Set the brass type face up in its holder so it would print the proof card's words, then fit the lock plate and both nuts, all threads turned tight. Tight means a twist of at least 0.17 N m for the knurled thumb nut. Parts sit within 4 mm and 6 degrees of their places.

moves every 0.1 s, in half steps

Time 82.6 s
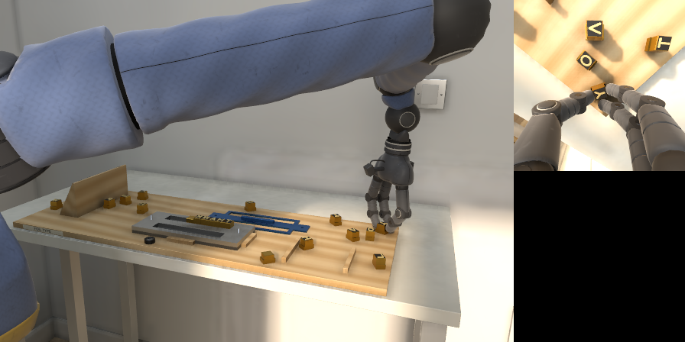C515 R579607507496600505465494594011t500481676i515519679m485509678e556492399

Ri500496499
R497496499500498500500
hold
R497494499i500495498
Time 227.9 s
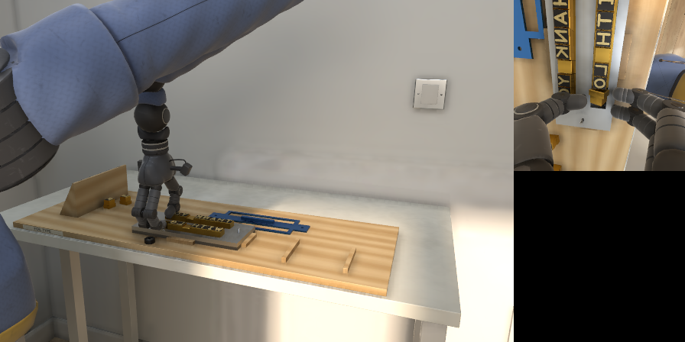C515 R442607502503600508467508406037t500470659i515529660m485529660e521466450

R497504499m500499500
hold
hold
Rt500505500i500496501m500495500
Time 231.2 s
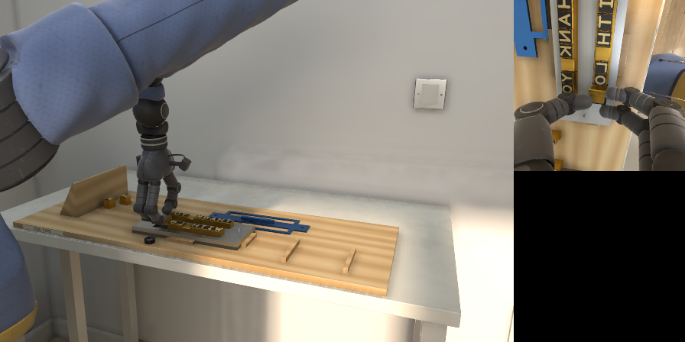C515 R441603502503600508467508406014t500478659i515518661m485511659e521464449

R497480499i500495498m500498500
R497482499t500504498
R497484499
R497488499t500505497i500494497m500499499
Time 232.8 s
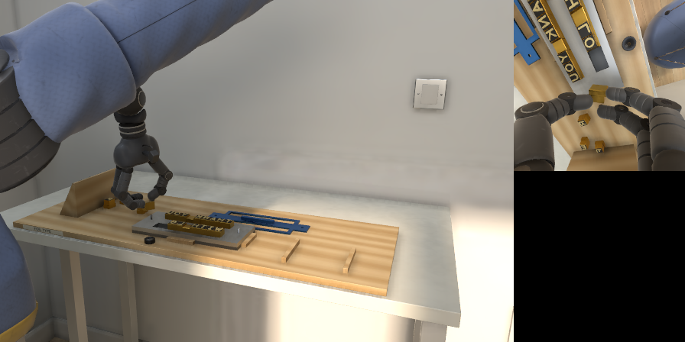C515 R427597512506598517422515439012t500478659i515519661m485507658e512462457

R429500545519578501500
R431502544520576498500
R439510538516564495500e396502576
R451522531513550495500e395494562
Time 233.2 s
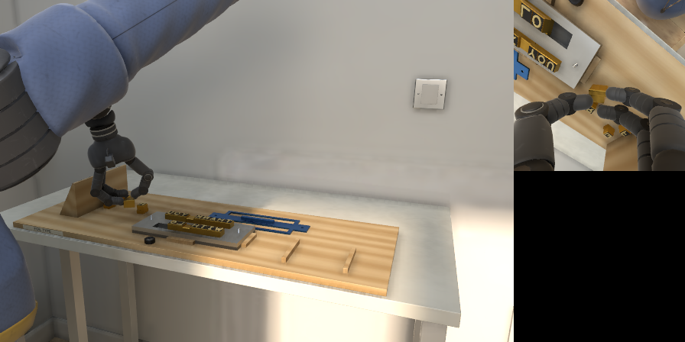C515 R414599521518596522403521487012t500479659i515519661m485507658e491463474

R467532519509534495500e421502548
R481538511505522497500e454520536
R491530505e481524523
R496520500e495518512
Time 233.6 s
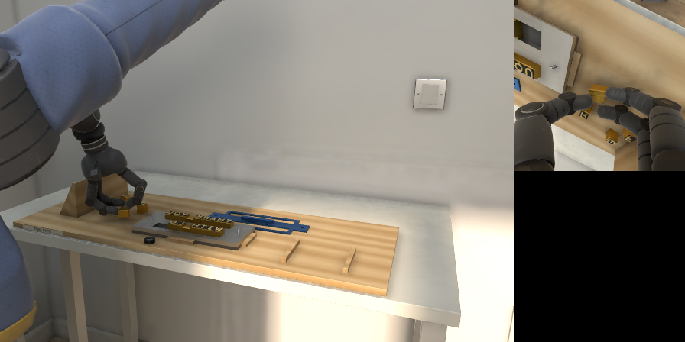C515 R411606524523595522403523501012t500479659i515519661m485507658e479465482

R496512498
R496510498
R497506499
R497504499
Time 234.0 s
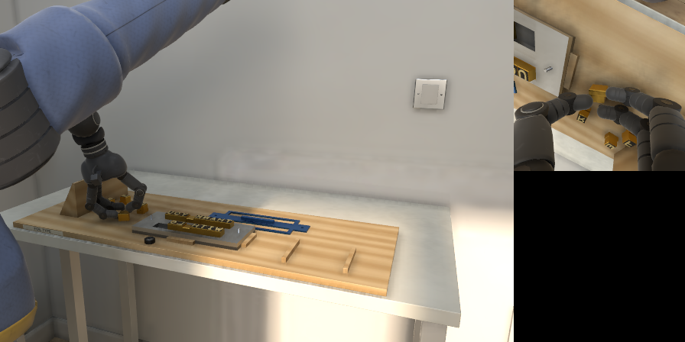C515 R411609524523595522403523501012t500479659i515519661m485507658e478466483

R497502499
hold
hold
R497498499500502500500t500504498i500494497
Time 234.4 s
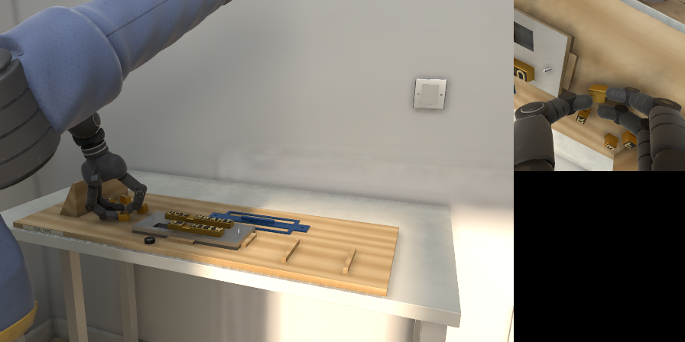C515 R411609524523595522403523501012t500479659i515519661m485507658e478467484

Rt500502499i500497499
Rt500499500i500501500m500501500
Rt500498500i500502500m500502500
Rt500496500i500504500m500504500
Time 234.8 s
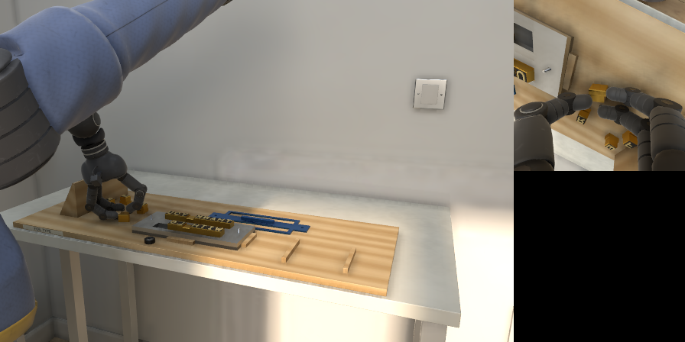C515 R411609524523595522403523502015t500477659i515520661m485509658e478467484

Rt500495500i500505500m500505500
R499494498t500490500i500510500m500517501
R499490498t500494499i500507499m500517501
R497484499t500498499m500513501
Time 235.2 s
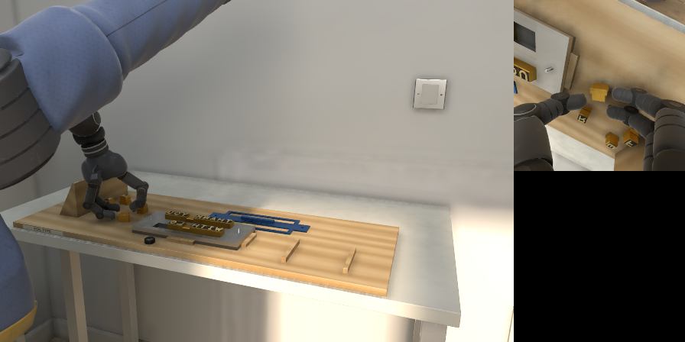C515 R411608524523595522403523502034t500469659i515528661m485522659e478467483

R497482499500498500500m500506501
R499480498498494504500t500501500
R502480499492490507500
R508470498485480513500
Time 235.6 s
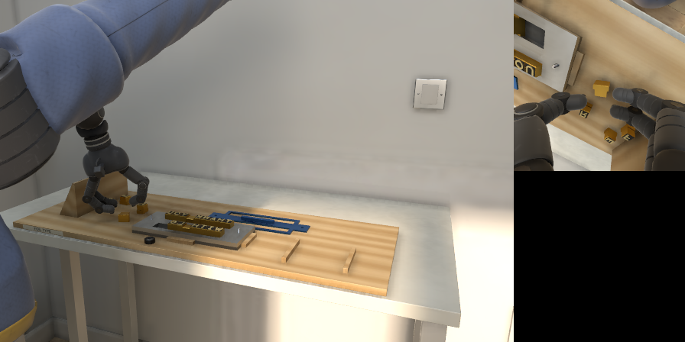C515 R411605524520596521402521497036t500470658i515529660m485528660e482465480

R511460498478470517500e580496450
R513454499474466519500e574494448
R512456500473466518500
R505466501477474513500
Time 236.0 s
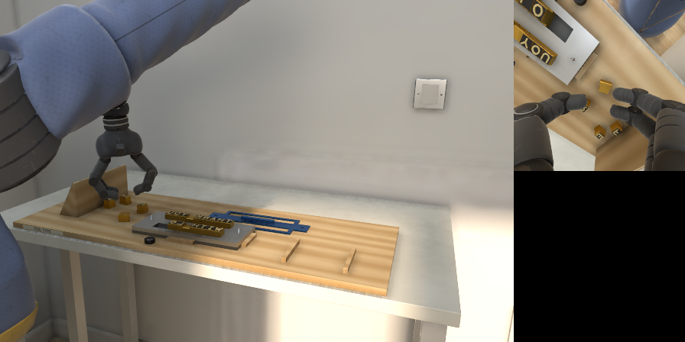C515 R414597523504600507404506472036t500470658i515529660m485528660e496463471

R501478502486484508500
R497490499493492504500
hold
hold
hold
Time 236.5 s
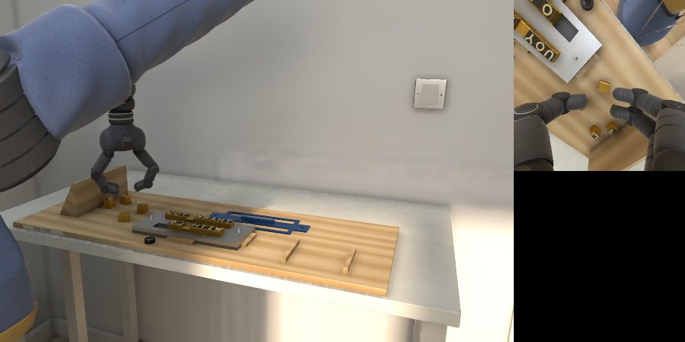C515 R414594523500600500407500464036t500470658i515529660m485528660e499463469

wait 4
R499498498t500498503i500502503m500503503
Rt500485513i500515512m500516513
Rt500465520i500537519m500538519
Rt500449515i500546515m500547515
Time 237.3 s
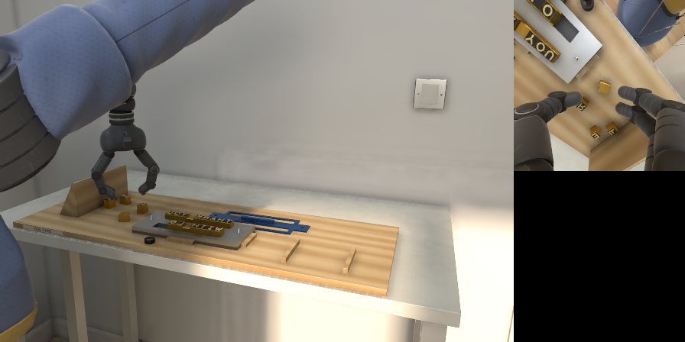C515 R415594523500600500406500465071t500453673i515546674m485546674e499463469

Rt500457505i500539506m500539506
Rt500479499m500521500
Rt500490497i500513498m500513498
hold
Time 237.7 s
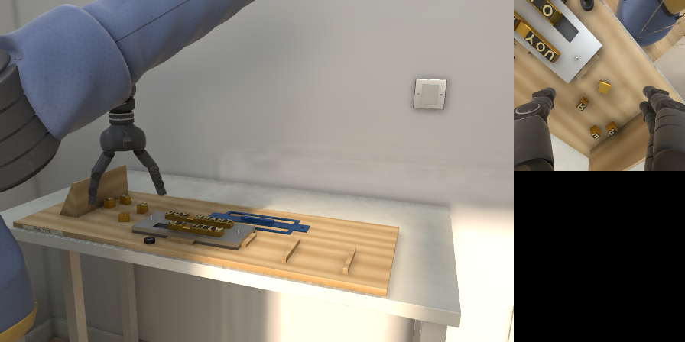C515 R415594523500600500406500465150t500413678i515585680m485585680e499463469

Rm500504499
R497498499500496500500t500508500i500492500m500491500
R497498499500490500500t500512500i500488500m500488500
R496498500500480500500t500512499i500490499m500490499
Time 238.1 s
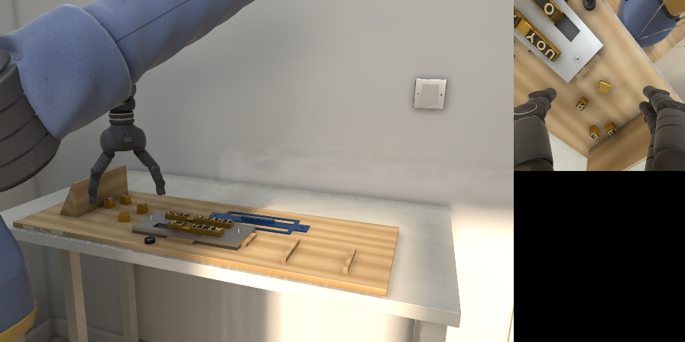C515 R415594523500600500408500461142t500417677i515582679m485582679e499463469

R496498500502468499500t500508499i500490499m500491499
R496498500502454499500t500506500i500489500m500489500e495488499
R496498500502440499500t500505500i500488500m500489500
R494496501503430501500t500506500i500488500m500488500
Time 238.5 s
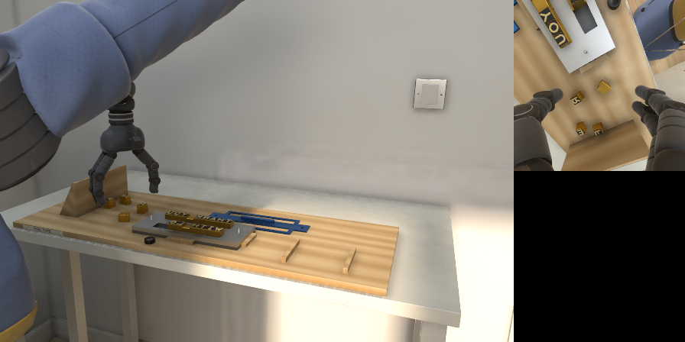C515 R414594523500600501421500438122t500426677i515571678m485571678e497461469

R494498501501426502500t500507500i500489500m500489500e496486493
R497498502501426502500t500508500i500488500m500488500
R495498503501424502500t500508500i500488500m500488500
R494498501501424502500t500508500i500488500m500488500e497486495
